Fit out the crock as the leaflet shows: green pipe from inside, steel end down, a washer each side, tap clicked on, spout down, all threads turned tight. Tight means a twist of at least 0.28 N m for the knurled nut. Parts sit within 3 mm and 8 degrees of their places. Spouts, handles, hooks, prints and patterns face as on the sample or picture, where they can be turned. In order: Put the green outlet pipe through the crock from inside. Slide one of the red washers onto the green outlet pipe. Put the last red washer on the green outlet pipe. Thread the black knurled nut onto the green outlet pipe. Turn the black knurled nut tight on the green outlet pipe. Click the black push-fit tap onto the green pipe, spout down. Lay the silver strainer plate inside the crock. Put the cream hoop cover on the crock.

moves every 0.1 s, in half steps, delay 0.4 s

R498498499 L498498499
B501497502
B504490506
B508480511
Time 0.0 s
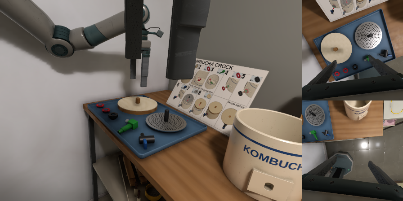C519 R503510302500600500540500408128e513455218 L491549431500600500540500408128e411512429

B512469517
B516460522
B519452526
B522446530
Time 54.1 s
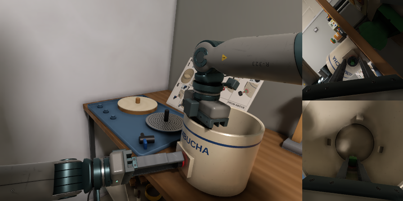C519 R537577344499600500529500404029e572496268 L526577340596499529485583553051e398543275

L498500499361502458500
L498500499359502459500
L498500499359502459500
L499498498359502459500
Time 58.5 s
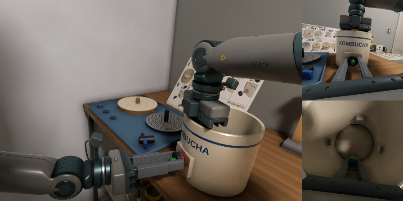C519 R537577344500600500530500405029e572496268 L526577341596500529528487405040e386544300

L499498498645498540500
R499498498499502504500 L499498498645498538500
L499498498643498539500
L499498498643498539500
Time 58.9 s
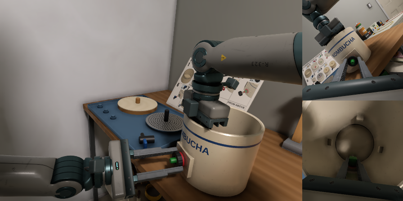C519 R537577344500600500530500404029e572496268 L526577341596500529520569431040e389544291

R497498497 L499498496645498538500
L499498496638500536500
L499498496602500525500
L499498496559500513511
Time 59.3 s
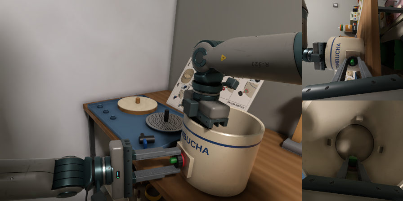C519 R537577344500600500529500404029e572496268 L527577341596501529499600500040e393544283

hold
L498498499
hold
hold
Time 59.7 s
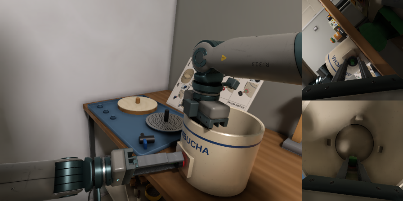C519 R537577344500600500529500404029e572496268 L527577340596500529483581556046e398543276

R499498498499498498500
hold
hold
hold
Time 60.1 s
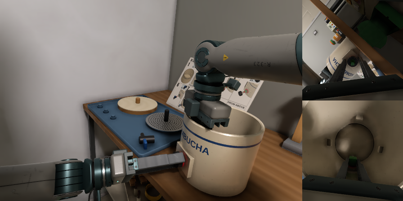C519 R537577344498600499529500404029e572496268 L526577340596499529483579559051e399543275

hold
L500498500458500488500
L500498500417500474500
L500498500381502463500
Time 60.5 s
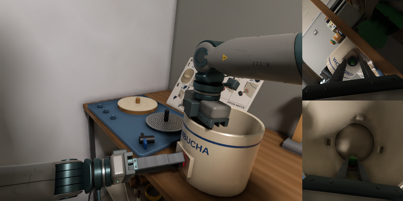C519 R537577344498600499529500404029e572496268 L526577340596499529483579559051e399543275

L498498499365502459500
L498498499359502459500
L497498497358502457500
L497500497358502457500
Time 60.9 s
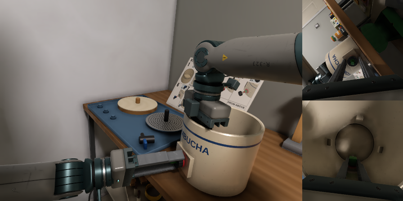C519 R537577344498600499529500404029e572496268 L527577340596499529489592538051e398543276

L499500496358502457500
L499500498356502457500
L500498500356502457500
L498498501358502457500
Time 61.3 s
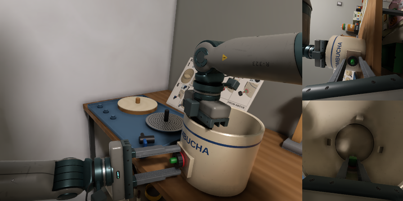C519 R537577344499600499530500404029e572496268 L527577341596499529512593466051e393544284

L498498499358502457500
L498500499359504459500
L499500498358504457500
L500500500358502457500
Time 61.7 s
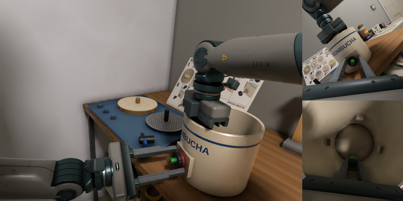C519 R537577344499600499530500404029e572496268 L527577341595498530529529409051e389544293

L498500501358502457500
L498498499359502459500
L498498499359502459500
L499498498358502457500
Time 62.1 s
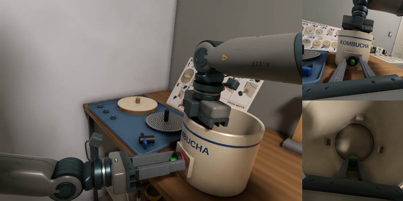C519 R537577344499600499530500404029e572496268 L527577341596498529525452416051e386544301

L499500498358502457500
L499500498358502457500
L499500498365502459500
L498500499401502470500
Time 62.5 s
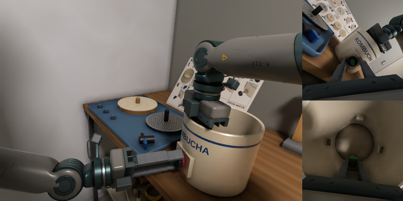C519 R537577344499600499530500404029e572496268 L526577341596499530510407465051e385544307

L499500498442502482500
hold
L499498498
R499498498502500499500
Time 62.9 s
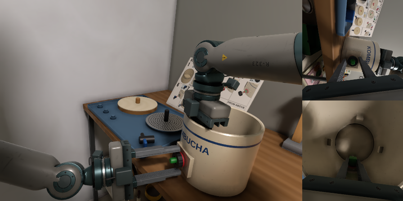C519 R537577344499600499530500404029e572496268 L526577341596499530485411543051e385543319

L499498498500500500460
L499498498500500500460
L499498498500500500460
R498498499 L499498498500500500490
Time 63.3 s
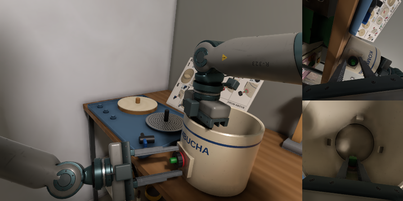C519 R537577344499600499530500404029e572496268 L526577341596499529483417553051e385542321

L499498498500500500490
L499498498500500500490
hold
hold
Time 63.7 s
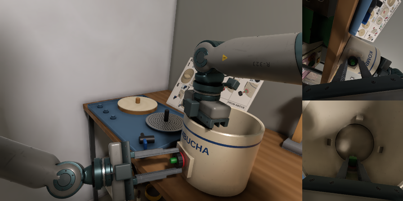C519 R537577344499600500530500404029e573496268 L526577341596499529483417553039e385542321

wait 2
L499498498543500514500
L499498498585500525500
L501498498621498536500
L501498498635498541500
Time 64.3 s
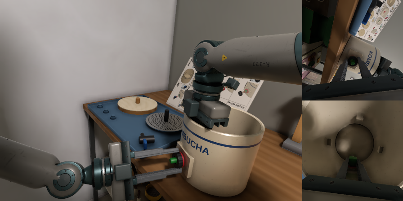C519 R537577344499600500530500404029e573496268 L526577341596499529483417553039e385542321

L501498498641498541500
L499498498644498543500
L499498498644498543500
L499498498643496541500
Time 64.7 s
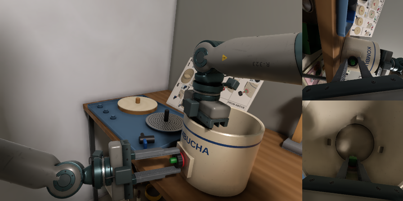C519 R537577344499600500530500405029e573496268 L526577341596499529494401514039e384543314

L499498498643496541500
L501498498643498541500
L501498498643498541500
L499500498643498541500
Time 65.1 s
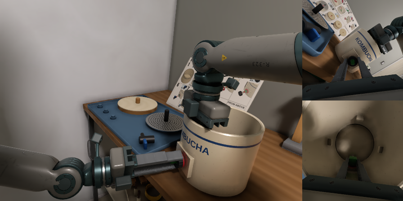C519 R537577344499600500530500405029e573496268 L526577341596499528514415450039e385544308

L499500498643498541500
L499500498643498541500
L499500498643496541500
L500500500643496541500
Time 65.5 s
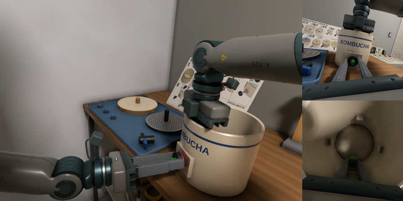C519 R537577344499600500530500405029e573496268 L527577341596499529528478407039e387544300

L500500500643496541500
R499498498499502502500 L500498500643496541500
L500498500643498539500
L500498500643498539500
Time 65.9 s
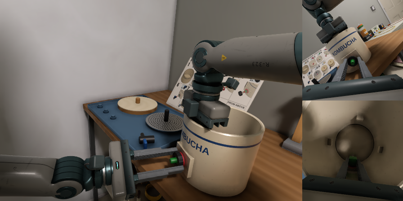C519 R537577344500600500530500405029e573496268 L527577340596499528523562425039e390544291

R498498499497502505500 L499498498643498539500
R497498497 L499498498636498537500
L499498496602498527500
L499498496559500513511
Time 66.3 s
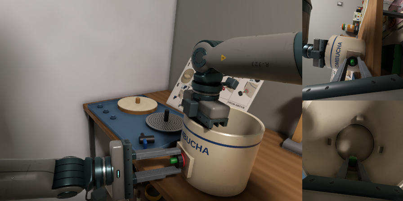C519 R537577344500600500530500405029e572496268 L527577341596500529503599490039e393544284

L499498498
R498498499499498504500
hold
hold
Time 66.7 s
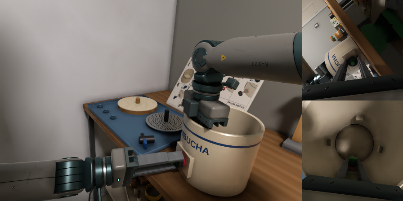C519 R537577344500600500529500404029e572496268 L527577341596500530484586549039e398543277

hold
hold
R498498499501500498500
hold
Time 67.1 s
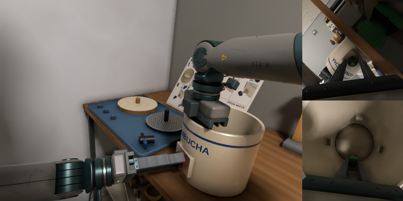C519 R537577344498600499530500404029e572496268 L527577341596499529482579558050e400543275

hold
hold
hold
hold
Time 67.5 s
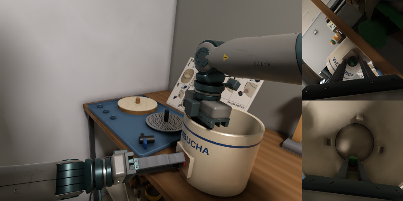C519 R537577344498600499530500404029e573496268 L527577340596499529483579559050e400543275

hold
hold
L498498501
hold
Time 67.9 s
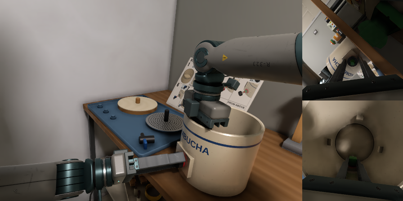C519 R537577344498600500530500404029e573496268 L527577341596499529483579559050e400543275

hold
L498498499460500488500
L498498499417500474500
L498498499381502463500
L498498499365502459500
L498500499359502459500
L498500499357502459500
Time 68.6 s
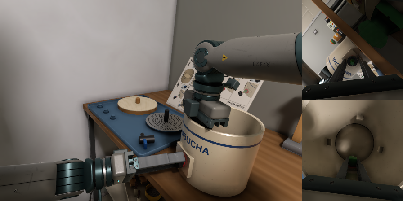C519 R537577344499600500530500404029e572496268 L527577341596499529485585551050e398543277

L498500499356502457500
L499498498358502457500
L499498498358502457500
L499498498358502457500
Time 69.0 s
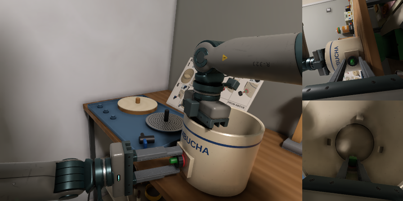C519 R537577344499600500530500404029e572496268 L527577341596498530504600493050e394544283

L498500499358502457500
L498500499358502457500
L498500499358504457500
L499498498358504457500
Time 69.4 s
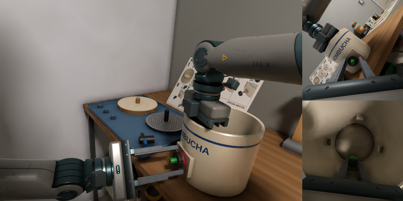C519 R537577344499600500530500404029e572496268 L527577341596499530524564427050e390544290

L500498500358504457500
L498500501359502459500
L498500501359502459500
L498498499359502459500
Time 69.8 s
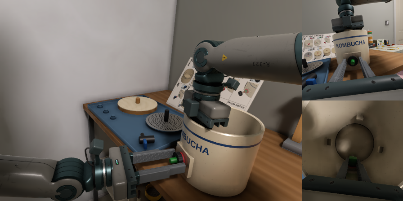C519 R537577344499600500530500404029e572496268 L527577341596498529529480406050e387544300

L499498498358502457500
L499498498356502457500
R499498498 L499500498358502457500
L499500498365502459500
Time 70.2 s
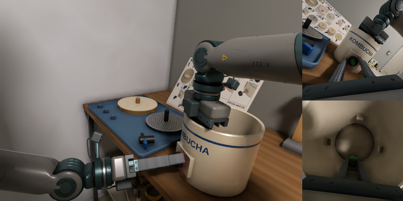C519 R537577344499600500530500404029e572496268 L527577341596499529515416448050e385544308

L498500499401502470500
L498500499442502482500
hold
L499498498
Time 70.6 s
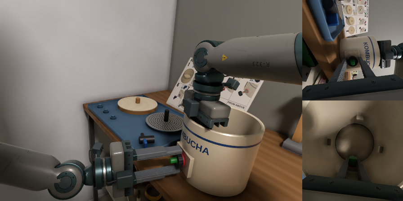C519 R537577344499600500530500404029e573496268 L527577341596499529492403521050e385543317

hold
L499498498500500500460
L499498498500500500460
L499498498500500500460
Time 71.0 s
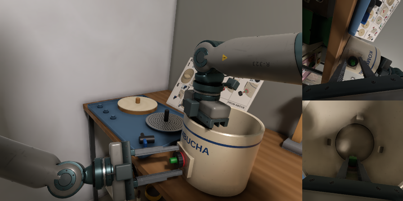C519 R537577344498600500530500404029e573496268 L527577341596499529483417553050e385542321

hold
hold
hold
L499498498543500514500e501504471
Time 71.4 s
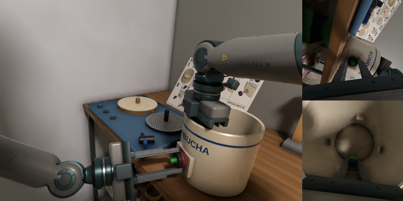C519 R537577344498600500530500404029e573496268 L527577341596499529483417553039e385542321

L499498498585498525500
L499498498621498536500
L499498498637498540500
R498498499500502500500 L499498498641496541500
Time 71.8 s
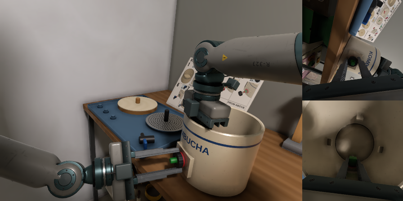C519 R537577344498600499530500404029e573496268 L527577341596499529483417553039e385542321

L499498498643496541500
L499498498643496541500
L499500498643496541500
L499500498643496541500
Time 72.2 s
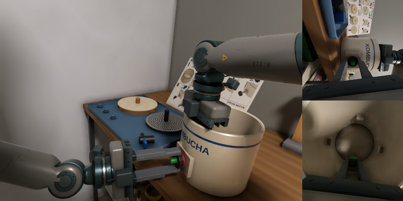C519 R537577344499600500530500405029e573496268 L527577341596499528497400505039e385543314

L499500498643496541500
L499500498643498541500
L499500498642498543500
L499500498642498543500
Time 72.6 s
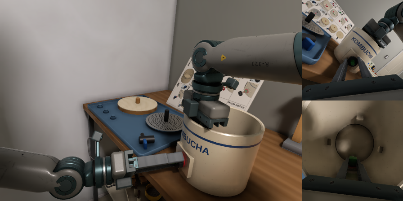C519 R537577344500600500530500404029e572496268 L527577341596499529521433428039e386544303

R499498498 L499502498643496541500
L500502500643496541500
L500502500643496541500
L500500500643496541500
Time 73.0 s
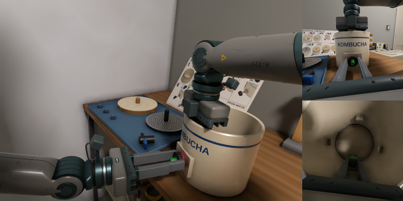C519 R537577344499600500529500404029e572496268 L527577341596499528528497404039e388544298

L498500501643496541500
L498500501643496541500
L498500501643496541500
L498500501643496539500
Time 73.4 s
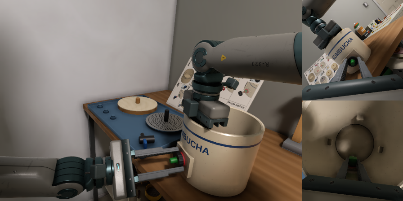C519 R537577344500600500530500404029e572496268 L527577341596499528521569431039e390544291

L498498501636498537500
L498498501602498527500
L498498501562498515511
hold
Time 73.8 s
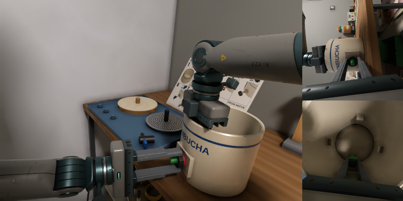C519 R537577344500600500529500404029e572496268 L527577341596500528497600509039e395544281

hold
L501496498501500498500
hold
hold
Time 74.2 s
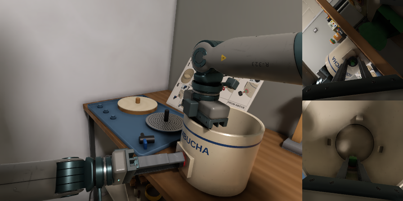C519 R537577344499600500529500404029e572496268 L527577341596500529482580557050e400543275

hold
L498498501457500486500
L498498501414500473500
L498498501378502462500
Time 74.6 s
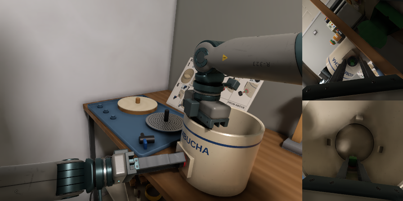C519 R537577344499600499529500404029e572496268 L527577341596499529483579559050e400543275

L499498498363502458500
L498498499356502457500
L497498497356502457500
L497498497356502457500
